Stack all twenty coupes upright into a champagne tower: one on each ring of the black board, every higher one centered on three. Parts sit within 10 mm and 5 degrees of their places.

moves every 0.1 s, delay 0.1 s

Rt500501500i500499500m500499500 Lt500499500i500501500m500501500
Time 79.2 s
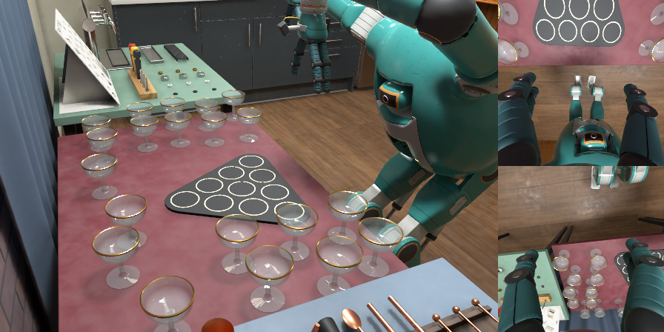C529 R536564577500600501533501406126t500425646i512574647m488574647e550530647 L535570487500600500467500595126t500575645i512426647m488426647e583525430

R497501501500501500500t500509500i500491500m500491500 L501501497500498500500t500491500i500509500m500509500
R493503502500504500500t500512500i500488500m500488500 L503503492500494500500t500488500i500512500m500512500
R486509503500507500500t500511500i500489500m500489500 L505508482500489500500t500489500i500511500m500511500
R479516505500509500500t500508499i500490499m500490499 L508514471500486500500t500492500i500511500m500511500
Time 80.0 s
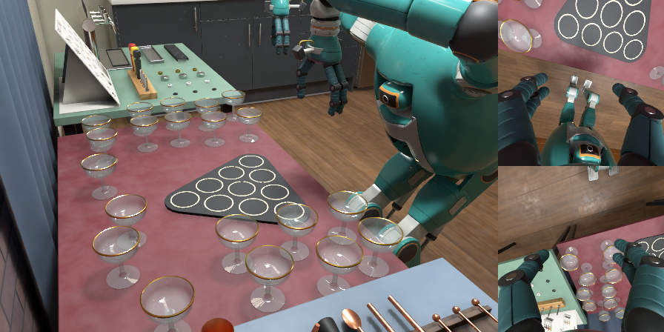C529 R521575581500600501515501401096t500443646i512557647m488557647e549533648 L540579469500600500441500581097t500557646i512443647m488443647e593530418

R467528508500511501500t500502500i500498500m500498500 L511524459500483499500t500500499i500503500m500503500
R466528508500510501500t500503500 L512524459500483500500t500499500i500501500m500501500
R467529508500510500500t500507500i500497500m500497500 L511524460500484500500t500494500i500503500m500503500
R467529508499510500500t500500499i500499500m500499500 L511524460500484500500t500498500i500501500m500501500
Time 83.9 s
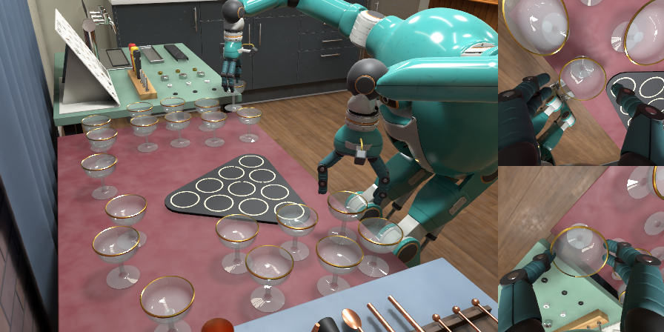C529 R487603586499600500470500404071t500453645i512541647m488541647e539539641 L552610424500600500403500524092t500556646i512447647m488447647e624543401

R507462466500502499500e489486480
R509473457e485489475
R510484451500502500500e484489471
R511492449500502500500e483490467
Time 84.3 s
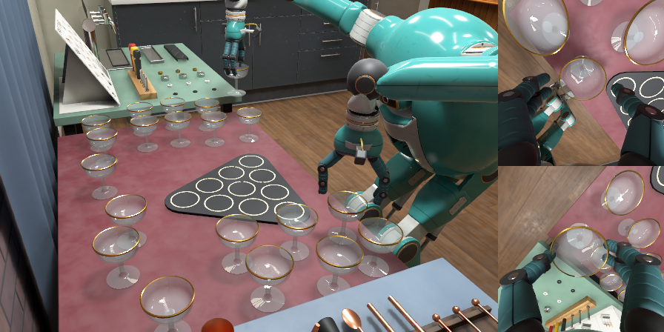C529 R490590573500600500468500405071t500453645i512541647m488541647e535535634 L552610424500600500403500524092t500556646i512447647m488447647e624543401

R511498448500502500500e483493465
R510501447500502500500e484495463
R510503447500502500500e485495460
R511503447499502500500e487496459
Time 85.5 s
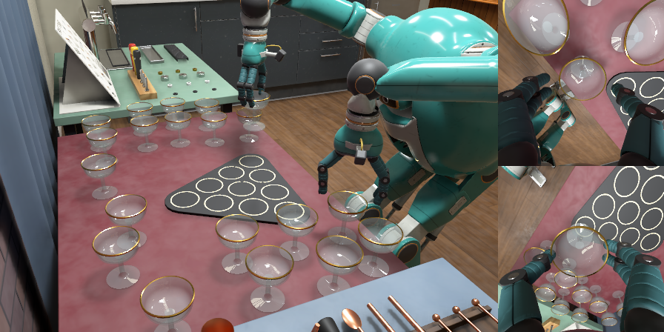C529 R506593502501600500460500408071t500453645i512541647m488541647e523532573 L552610424500600500403500524092t500556646i512447647m488447647e624543401

R508525459500502501500e507512460
R506530469499502500500e504517471
R503527482e501516484
R501519493500501501500e500510494
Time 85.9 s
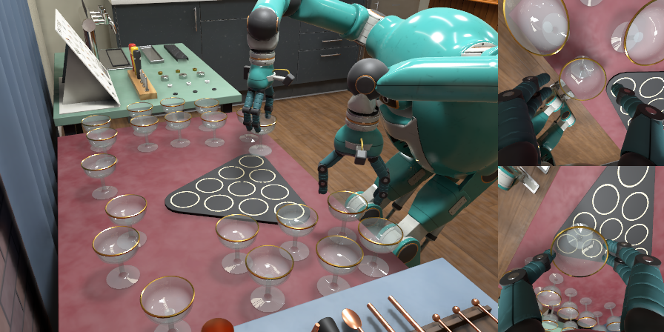C529 R510602487500600500457501410071t500453645i512541647m488541647e526537560 L552610424500600500403500524092t500556646i512447647m488447647e624543401

R500509499e499504499 Le500496501
Re499502502
hold
R500500500
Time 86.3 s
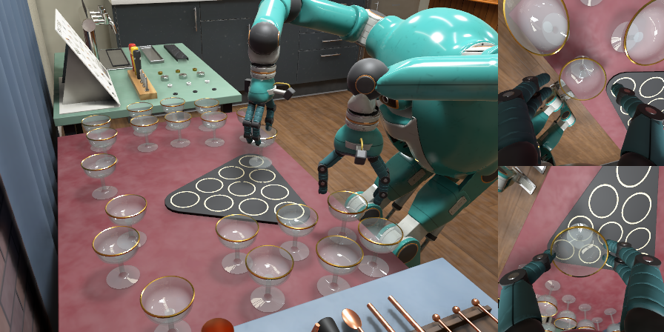C529 R510608485499600500457500410071t500453645i512541647m488541647e525540558 L552610424500600500403500524092t500556646i512447647m488447647e624542401

hold
hold
hold
R502507499499500499500 L498506500
R504515497498500499500 L497511500
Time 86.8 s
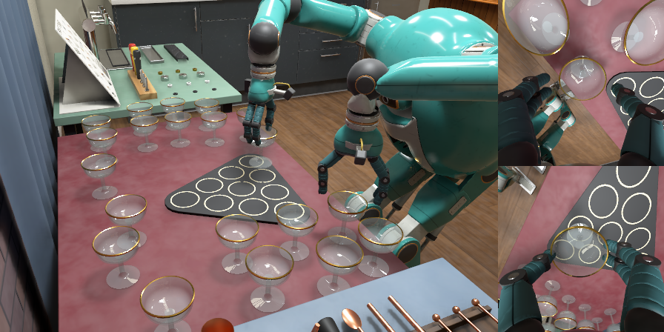C529 R510608485500600500457500410071t500453645i512541647m488541647e525540558 L552610424500600500403500524092t500556646i512447647m488447647e624542401

R503519497 L497514500
R502517499499500500500e499504500 L498512500
R501512500e499503499 L500509500
R500506500e499504501 L501505500
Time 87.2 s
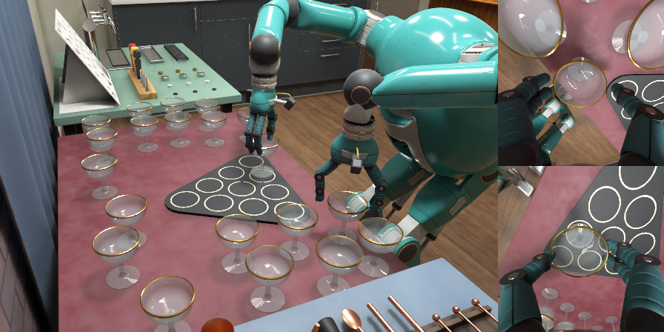C529 R511615484501600498457499410071t500453645i512541647m488541647e525543558 L551615424500600500403500524092t500556646i512447647m488447647e622544401

R500504500e500501500
hold
L499499500
hold
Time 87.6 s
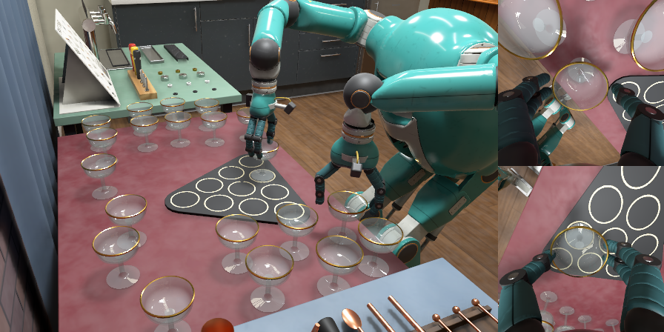C529 R511617484500600498457498410071t500453645i512541647m488541647e524544558 L551616424500600500403500524092t500556646i512447647m488447647e622544401

Rt500507500i500495499m500495499 Lt500495500i500503500m500503500
Rt500502500i500498500m500498500 L500501500t500487500i500511500m500511500
Rt500499500i500501500m500501500 Li500511500m500511500
Rt500498500i500502500m500502500 Li500511500m500511500
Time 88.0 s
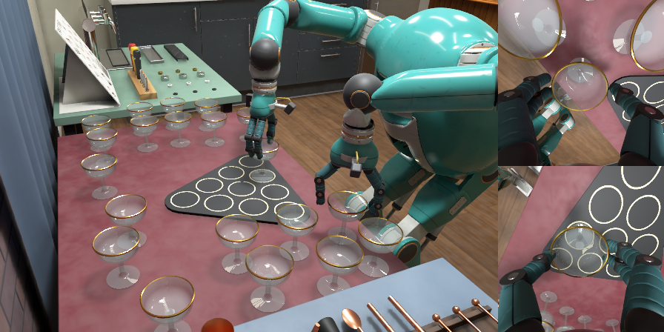C529 R511617484501600498457498410072t500453645i512542646m488541646e524544558 L551616424500600500403500524083t500550646i512450647m488450647e622544401

R500499500t500497500i500503500m500503500 Lt500507500i500505500m500499500
R500493500t500496500i500504500m500504500 Lt500504500i500501500m500501500
R500487501t500492500i500511500m500511500 Lt500498500i500501500m500503500
R496483508t500496500 Lt500493500i500505500m500506500
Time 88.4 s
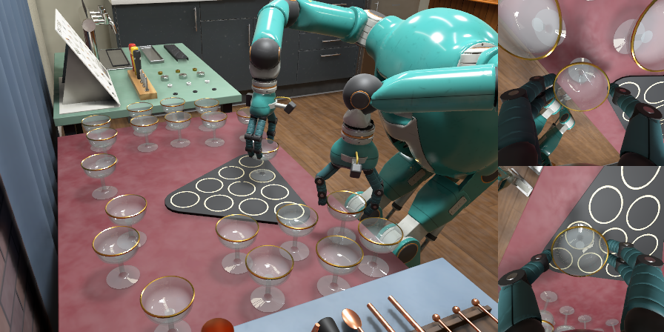C529 R511616484501600498457499410078t500449645i512545647m488544647e525543558 L551617424500600500403500524077t500550646i512457647m488455647e622544401

R491483517500501500500t500498500 L500499500
R484487530 L500494501t500491499i500509499m500509499
R479493540500502500500 L499486501
R476497545500503500500e492495539 L495475504500501500500m500509499
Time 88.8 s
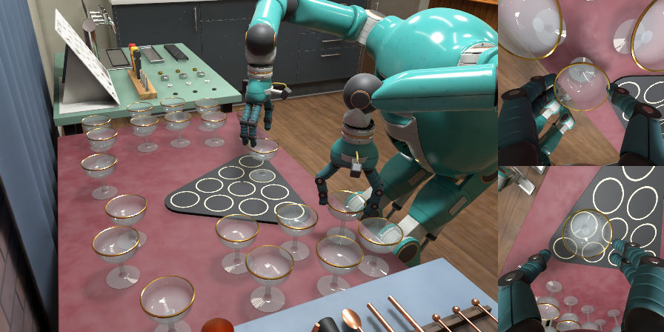C529 R507609491500600498456498410091t500445645i512554647m488553647e523540566 L551616424500600500403500524072t500547646i512458647m488457647e622544401

R476499545e494497538 L489467508500503500500t500491500
R476499544501502500500e496499535 L478472518500505500500m500508499
R476499545501503500500e498499535 L467481526499506500500
R476499545e500499536 L460490530499507500500
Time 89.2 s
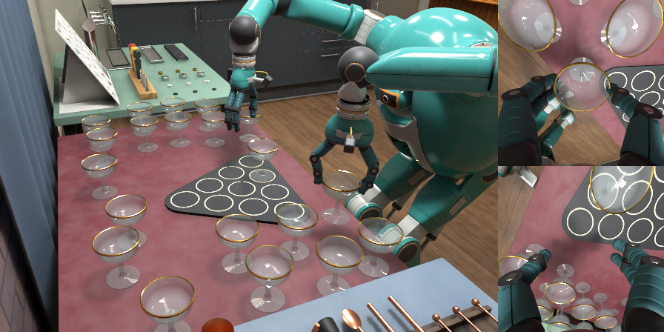C529 R497608510500600498453498412092t500445645i512554647m488554647e520539583 L546604428500600500404500528072t500547645i512459647m488458647e618541403

R476499545500502500500e501500534 L459495531500508500500
R476499545501503500500e502501530 L459499532500509500500
R476499545501503500500e503501528 L459500532500508500500
R476499545501502500500 L459501532500508501500
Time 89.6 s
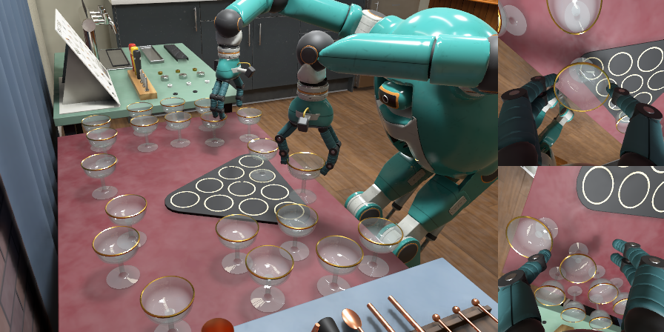C529 R486607530500600499449499414092t500445645i512554647m488554647e520539597 L529601442501600500408501539072t500547645i512459647m488458647e598541411

R476499544500502500500 L459501532500508501500
R477500544500503500500 L459503531500508501500
R477502544501503500500 L459504531500508501500
R478504542501502500500e504503516 L462507530500508501500e467506538
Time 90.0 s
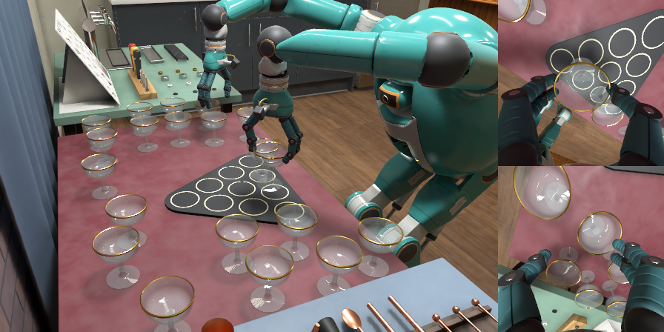C529 R474607551500600499446499416092t500445645i512554647m488554647e522541611 L509603457500600500414500551072t500547645i512459647m488458647e575544428

R480507537500502500500e503504513 L466509527500508500500
R486508525500502501500e501504508 L476510518500507501500
R492509513 L487510509500505501500
R497505505501501500500 L495506502
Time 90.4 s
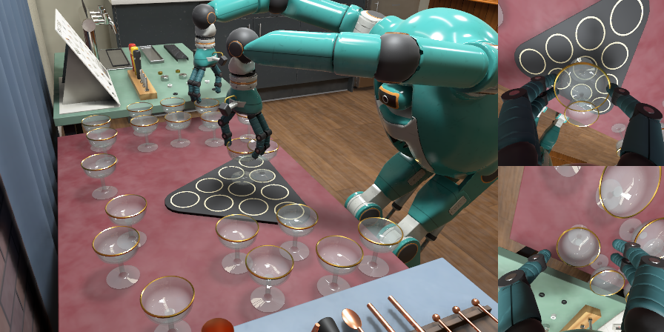C529 R467610564500600499444500417092t500445645i512554647m488554647e523542614 L497606467501600500419500559072t500548645i512459647m488458647e567546439

hold
R500500500
hold
hold
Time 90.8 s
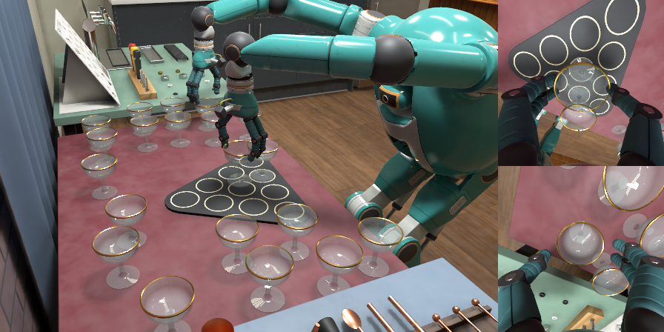C529 R466611566500600500443500418092t500445645i512554647m488554647e523543614 L496608468500600500421500561072t500548645i512459647m488458647e566547440

hold
R501506499 L501506502
R502512500 L502512504
R501514500 L503514504
R500512500 L502512503500501500500
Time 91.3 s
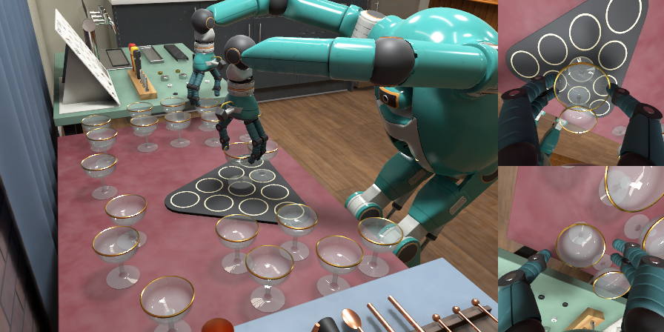C529 R466614566500600500443500418092t500445645i512554647m488554647e522544615 L496610468500600500421500561072t500548645i512459647m488458647e566548440

R500509500 L501510501
R500505500 L501506500
R500502500 L500502500
hold
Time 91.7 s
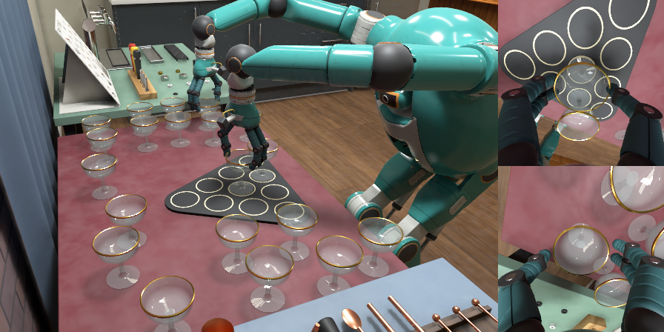C529 R466618566500600500443500418092t500445645i512554647m488554647e522546615 L497615469500600500421500561072t500548645i512459647m488458647e566550439

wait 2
R500501500t500512500i500491500m500491500 L500500500t500495500i500504500m500504500
Rt500516500i500488500m500488500 Lt500499500i500500501m500500501
R500501500t500513500i500488500m500488500 Lt500502500i500498500m500498500
Rt500495500i500501500m500501500 Lt500503500i500497500m500498500
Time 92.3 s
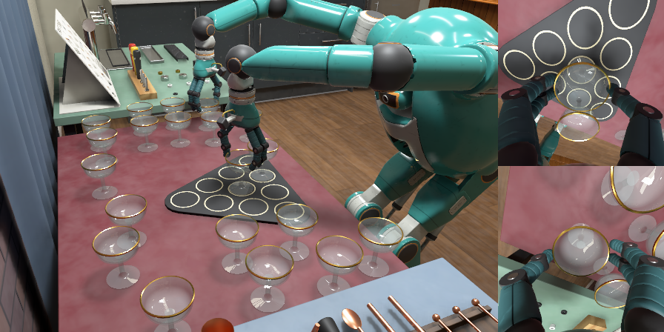C529 R466618566500600500443500418076t500454646i512547647m488547647e522546615 L496615469500600500421500561073t500548645i512458647m488457647e566550439

Rt500497500i500499500m500499500 L500497500t500504500i500496499m500497499
Rt500503500i500498500m500497500 L500492500t500508500i500490500m500491500
Rt500509500i500492500m500492500 L501485499i500490500m500491500
R500499500t500509500i500492500m500492500 L503482497t500502500m500493500
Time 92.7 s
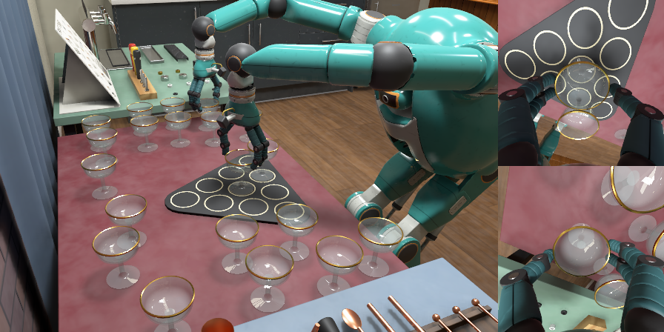C529 R466618566500600500443500418075t500453646i512545647m488545647e522546615 L496613469500600500421500561083t500553645i512453647m488453647e566550440

R501493500t500509499i500492499m500491499 L510486490
R501484500 L518492481
R501471498 L524496475
R502459496i500493500m500493500e504483498 L526498474
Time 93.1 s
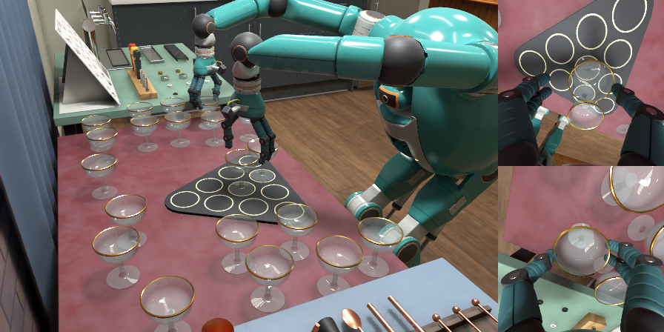C529 R466616566500600500443500418072t500454646i512543646m488543646e522545615 L501607465500600500421500561092t500555645i512446647m488447647e570546434

R505453491e505478495 L526498473500500499500
R509452485 L526498473
R513457475 L526498473
R517465467 L527500473
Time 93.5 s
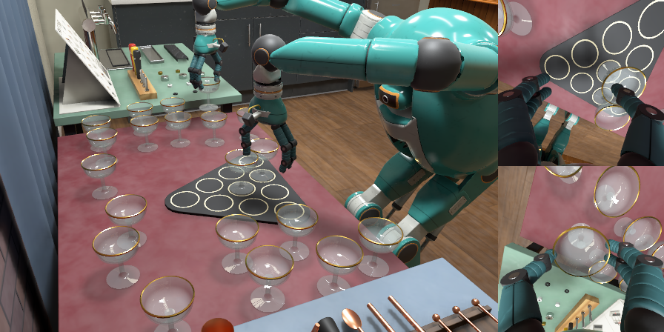C529 R468597562500600500443500418072t500455645i512544647m488543647e524537613 L512606453500600500421500561092t500555645i512446647m488447647e581544422

R520474461 L526500473
R522481457e499487477 L526499473e529495482
R523488455e500489476 L526498473
R524492454e499491473 L526498473
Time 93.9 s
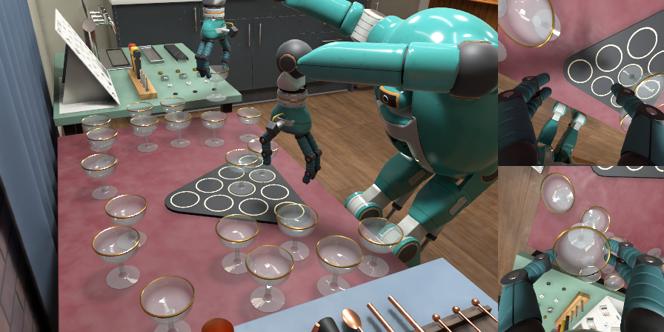C529 R477585546500600500443500418072t500455645i512544647m488543647e524531605 L523606442500600500421500561092t500555645i512446647m488447647e593543413

R524495453e499494471 L526499474
R523496453e499495468 L526499474
R523496454e501495467 L526499473
R523495454e503494465 L526499473
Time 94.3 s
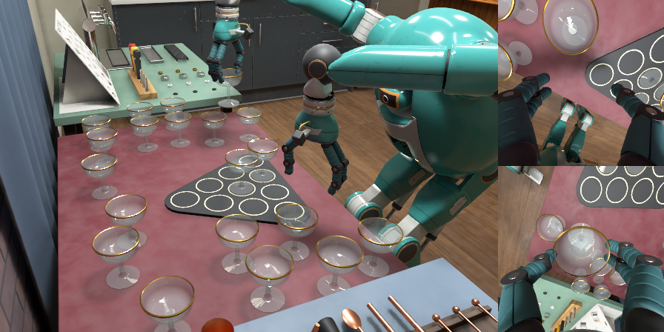C529 R487582526500600501443500418072t500455645i512544647m488543647e524528592 L534605430500600500421500561092t500555645i512446647m488446647e606542406

R524495454 L526499473
R524495453 L525499473
R523496454 L525500473
R523496454 L526500474
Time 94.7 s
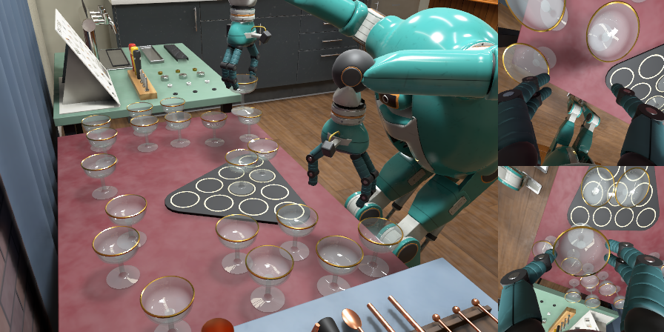C529 R498580506500600500443500418072t500455645i512544647m488543647e525526576 L546605418500600500421500561092t500555645i512446647m488446647e620542402

R524495453e514499456 L526501474
R524495453e518499455 L525503474
R524496453e521502455 L521506477
R523500455e523506455 L516508483
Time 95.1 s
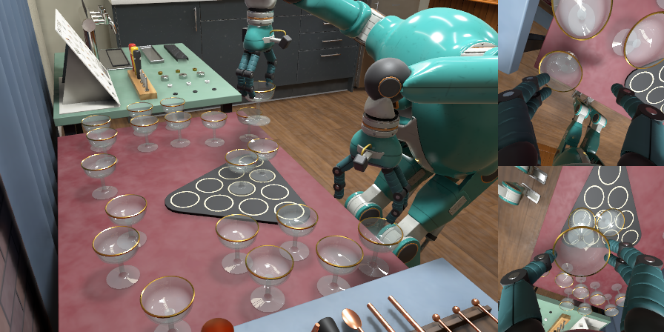C529 R509578486500600500443500418072t500455645i512544647m488543647e531527557 L557605407500600500421500561092t500555645i512446647m488446647e632543401

R520512459 L510508489
R517525465 L506507494500500500500
R512538475
R506546485
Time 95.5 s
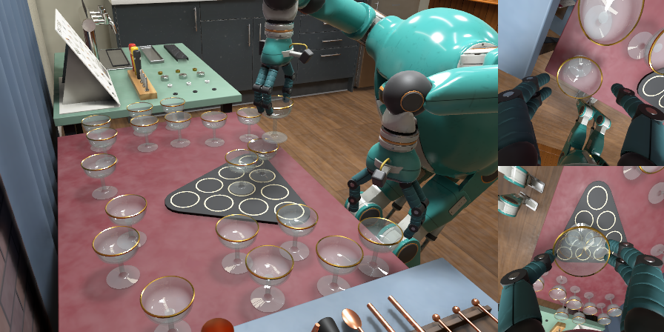C529 R518583468500600501443500418072t500455645i512544647m488543647e540532539 L562609401500600500421500561092t500555645i512446647m488446647e637543400

R502548493e494520497
R501545497
R500533499
R499521500
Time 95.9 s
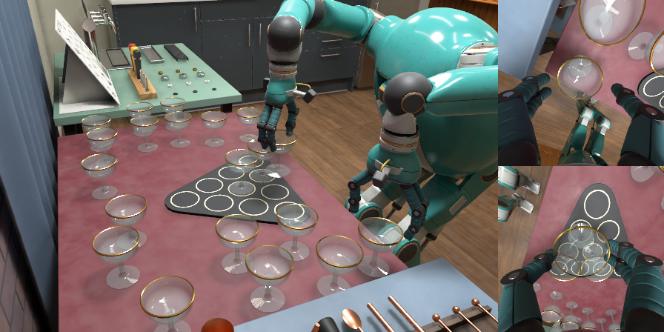C529 R520603464500600500443500418072t500455645i512544647m488543647e539541537 L562609401500600500421500561092t500555645i512446647m488446647e637543400

R500509500
hold
hold
hold
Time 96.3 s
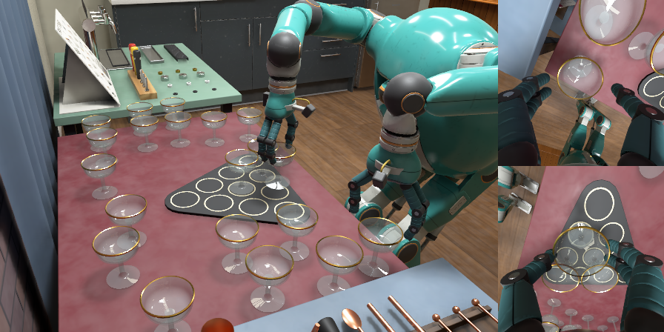C529 R520609464500600500443500418072t500455645i512544647m488543647e538544537 L562609401500600500421500561092t500555645i512446647m488446647e637543400

hold
R499506502 L500506500
R498513503 L501512499
R498516503499500500500 L501515499
R498514502 L500514500
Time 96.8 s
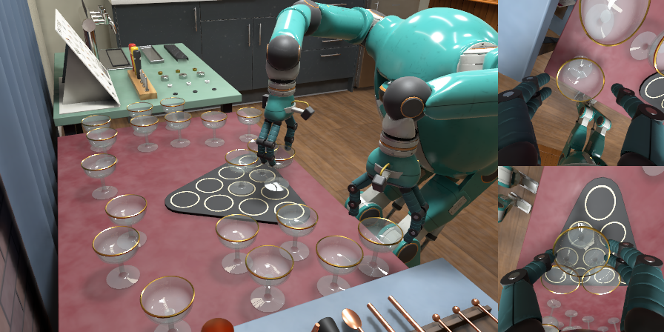C529 R520612465500600500443500418072t500455645i512544647m488543647e537546538 L562611401500600500421500561092t500555645i512446647m488446647e637543400

R499510501 L500510501
R500506500 L500506500
hold
R500501500
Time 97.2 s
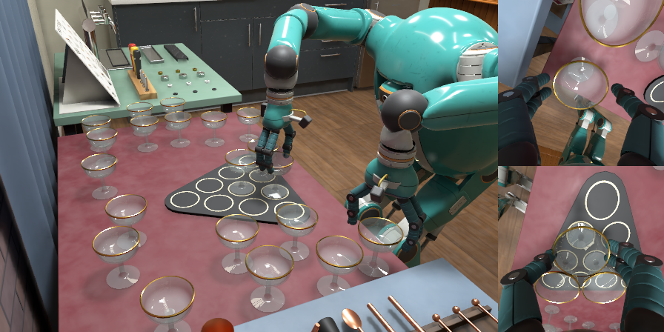C529 R519616465500600499443499418072t500455645i512544647m488543647e535548539 L562616401500600500421500561092t500555645i512446647m488446647e637544400

R500500500 L500500500
hold
Rt500506500i500494500m500494500 Lt500494500i500503500m500504500
Rt500502500i500498500m500498500 Lt500486500i500511500m500512500
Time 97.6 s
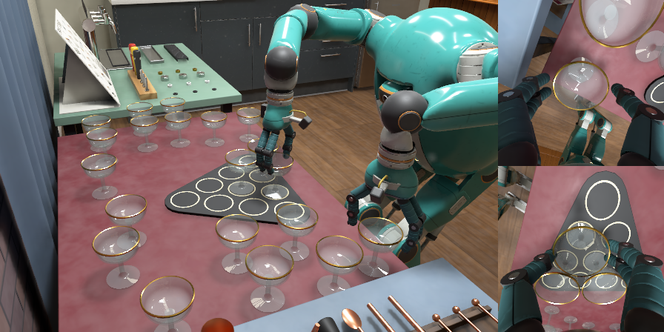C529 R519617465500600499443499418072t500455645i512544647m488543647e535548539 L562616401500600500421500561090t500554645i512447647m488447647e637544400

Rt500499500i500501500m500501500 L500501500t500488500i500511500m500512500
Rt500498500i500502500m500502500 Li500511500m500511500
R500499500t500497500i500503500m500503500 Lt500505500i500499500m500501500
R500495500t500496500i500504500m500504500 Lt500501500i500499500m500502500
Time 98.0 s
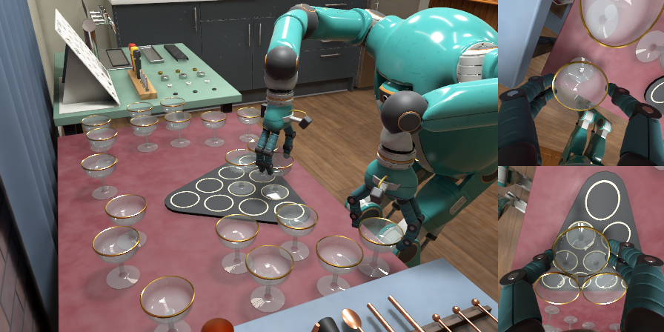C529 R519617465500600499443499418076t500453645i512545647m488545647e535548539 L562616401500600500421500561074t500546646i512456647m488455647e637544400

R500491501t500492500i500508500m500509500 Lt500495500i500501500m500504500
R498485504t500494500e500488503 Lt500494500i500504500m500505500
R495482509m500505500 L500499500t500491499i500508499m500509499
R488486520 L500494500m500510499
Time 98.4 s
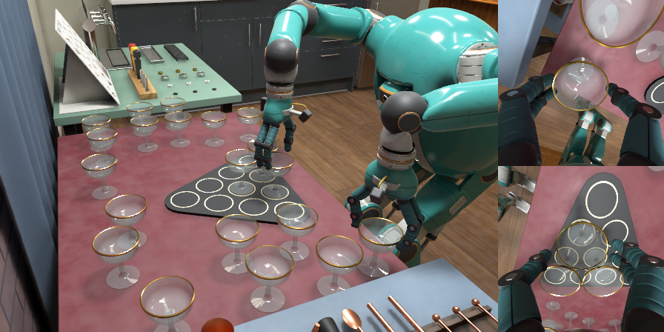C529 R518611467500600499443499418091t500445645i512553647m488553647e535544541 L562616401500600500421500561073t500546646i512457647m488456647e636544400

R482494530500501500500 L499487501t500491499i500508499m500510499
R478497536 L495479507500499500500t500491500i500507500
R478498537501502500500e485492534 L490475515500498500500
R478498538e487492533 L483478526500497500500
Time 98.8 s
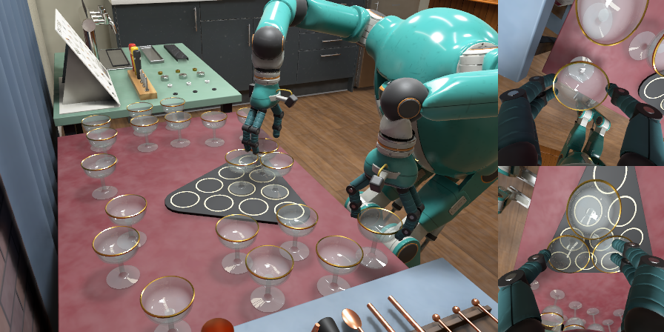C529 R511609479500600499442499419091t500445645i512553647m488554647e529541551 L561610403500600500420500561072t500546645i512457647m488457646e636544400

R478498537e489493533 L476484535500496500500
R478498537500502500500 L472489539500495500500
R478499537 L469492539500495500500e464496506
R478499537500502499500 L467493537500495500500e461495509
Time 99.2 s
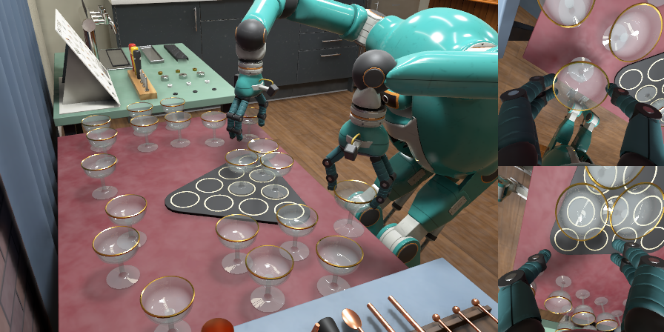C529 R501608495499600499440499420091t500445645i512553647m488554647e524538565 L550604418500600500417500555072t500546645i512457647m488457646e626543401

R478499537 L466494535500494500500e458496512
R478498537501501500500 L464494532500494500500e459497514
R478498537501501500500 L461494530500495500500
R478499537500502500500 L459495528500495501500
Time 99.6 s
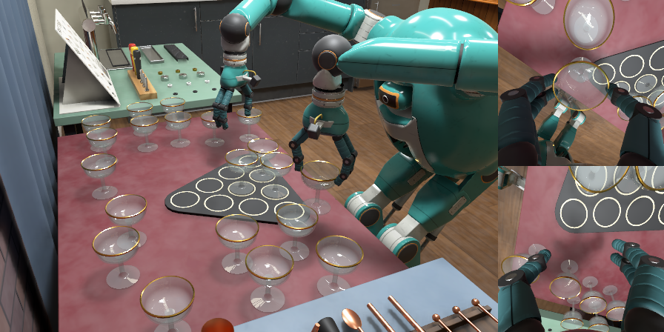C529 R491607511500600500438500421091t500445645i512553647m488554647e521538578 L535601432500600500412500548072t500546645i512457647m488457646e608541406

R478500537500502500500 L457497525500495501500
R478501537e500500524 L456499522500495500500
R478502536500501500500 L456502521500495500500
R480504532500502500500 L459508518500495501500
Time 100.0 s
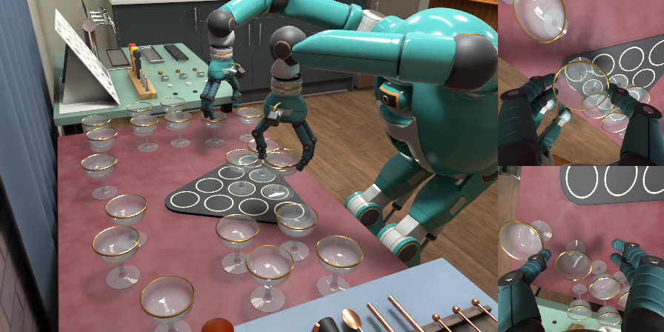C529 R481607527500600500437500423091t500445645i512553647m488554647e520538590 L516600443501600500409501541072t500546645i512457647m488457646e589542416

R484507527 L465514514500495501500
R490509518501501500500 L478516508500495501500
R494508509 L490514504500496501500
R498504503 L498508501
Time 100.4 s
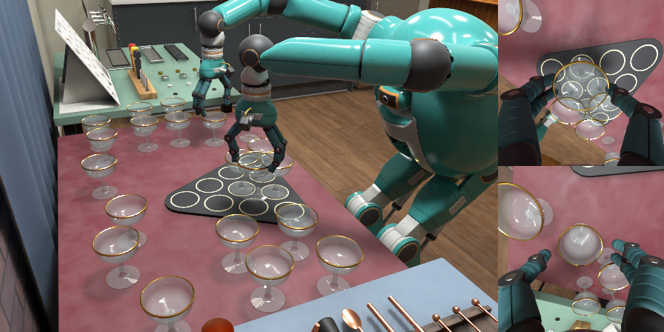C529 R475610537500600500435500424091t500445645i512553647m488554647e519541597 L504606449500600500406500535072t500546645i512457647m488457646e576546426

hold
hold
L500499499
hold
hold
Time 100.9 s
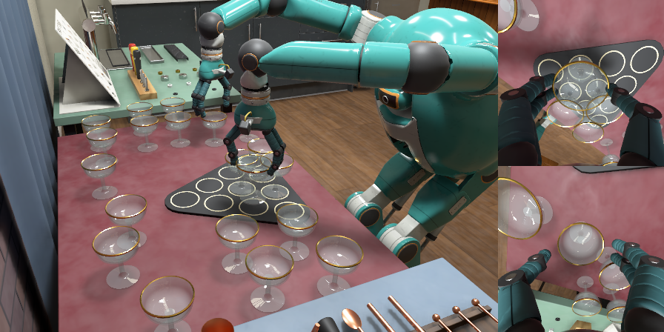C529 R475611537500600500435500424091t500445645i512553647m488554647e519541597 L503607449500600500406500534072t500546645i512457647m488457646e576547426

hold
R500506500 L501506500
R500513501 L501512500
R500516501 L501515501499500499500e498504501
R500513500 L500513503e498503502
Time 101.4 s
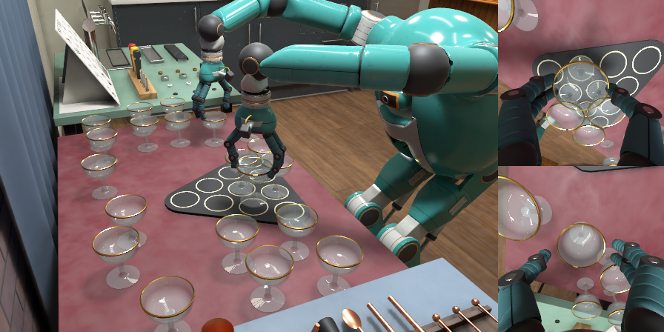C529 R475614537500600500435500424091t500445645i512553647m488554647e519543597 L504610449500600500406500534072t500546645i512457647m488457646e576548426

R500510500 L500510502e499502501
R500507500 L501507500
hold
hold
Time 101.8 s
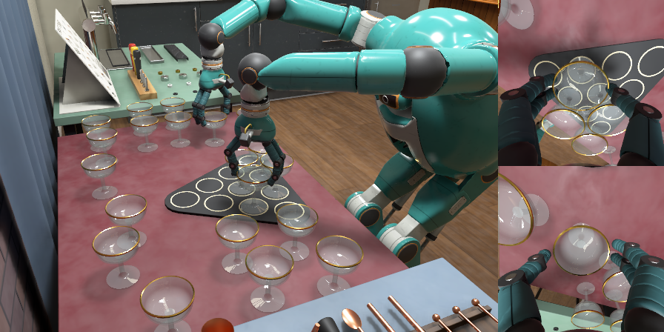C529 R475618537500600500435500424091t500445645i512553647m488554647e518544597 L504614449500600499406501534072t500546645i512457647m488457646e575549426

hold
R500500500t500508500i500496500m500497500 Lt500493500i500505500m500507500
R500501500t500515500i500488500m500489500 Lt500498500i500502500m500502500
Rm500489500 Lt500501500i500499500m500499500
Rt500507500i500489500m500489500 Lt500502500i500498500m500498500
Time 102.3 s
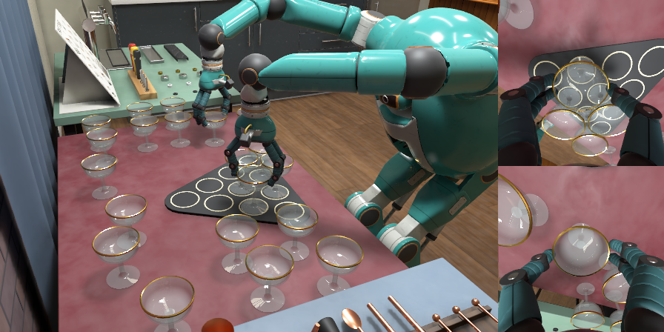C529 R475619537500600500435500424075t500455646i512547647m488548647e518545597 L504615449500600499406501534073t500547645i512457647m488457646e575549426

Rt500494500i500499500m500501500 L500496500t500503500i500497500m500497500
Rt500498500i500498500m500501500 L500491500t500504500i500496500m500496500
Rt500504500i500496500m500498500 L501485497t500508500i500491500m500491500
R500499500i500495500m500496500 L504482493500499500500t500505500
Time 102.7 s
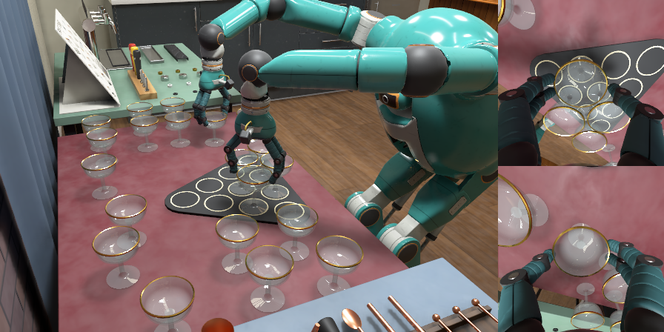C529 R475619537500600500435500424075t500453646i512544647m488545647e518545597 L504612449500600500406500534081t500551645i512453647m488453646e576548426

R500494500t500508499i500491499m500492499 L510485483500497500500
R501487498t500508499i500490499m500492499 L515491473500496500500
R504481489500501500500t500509499 L518495466501494500500
R507479478500502500500e502489485 L519497465501494500500
